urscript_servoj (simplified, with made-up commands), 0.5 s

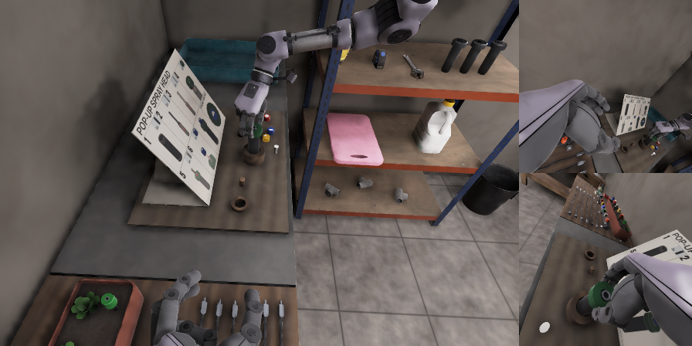R joints -7 33 84 69 -63 -72, 363 -400 988, -1 0 -100, 55 84 -1, 43, tips 15 18 124, 23 76 125, 5 76 125, -12 43 56, -28 40 51. L joints -3 32 109 93 -64 11, 431 192 1230, -24 -88 -42, -97 26 0, 52, tips 15 -14 125, 23 -80 126, 5 -81 125, -11 -40 66, -27 -37 60. Torso joints 777. Base. Camera 409 322 1563, -7 -68 -73, -100 5 4
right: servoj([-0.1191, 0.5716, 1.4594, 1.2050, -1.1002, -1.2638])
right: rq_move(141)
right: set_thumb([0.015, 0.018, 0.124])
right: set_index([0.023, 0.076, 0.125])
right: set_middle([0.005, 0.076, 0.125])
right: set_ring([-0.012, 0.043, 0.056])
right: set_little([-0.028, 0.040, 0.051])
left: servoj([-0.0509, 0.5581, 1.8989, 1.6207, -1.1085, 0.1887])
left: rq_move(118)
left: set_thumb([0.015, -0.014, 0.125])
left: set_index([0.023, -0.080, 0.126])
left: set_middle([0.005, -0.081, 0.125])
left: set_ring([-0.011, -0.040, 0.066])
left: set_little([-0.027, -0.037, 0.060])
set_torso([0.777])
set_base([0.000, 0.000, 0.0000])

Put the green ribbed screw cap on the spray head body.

right: servoj([-0.3270, 0.3546, 1.6217, 0.2914, -0.6501, 0.0995])
right: rq_move(180)
right: set_thumb([0.019, 0.059, 0.109])
right: set_index([0.021, 0.053, 0.119])
right: set_middle([0.005, 0.054, 0.118])
right: set_little([-0.027, 0.040, 0.051])
left: servoj([-0.0528, 0.5612, 1.9020, 1.6226, -1.1052, 0.1895])
left: rq_move(117)
left: set_thumb([0.015, -0.013, 0.125])
left: set_index([0.024, -0.080, 0.126])
left: set_middle([0.005, -0.081, 0.126])
set_base([0.000, 0.000, 0.0005])
